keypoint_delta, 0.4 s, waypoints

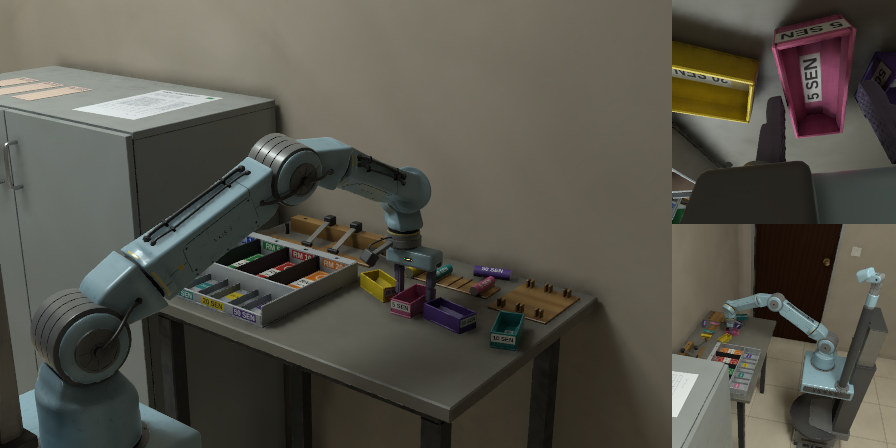R 124 685 1625, 0 100 0, 81 0 -59, 56. Base. Camera 724, 0 32 95, 100 1 0

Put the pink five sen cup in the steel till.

R501506499501501500501501500
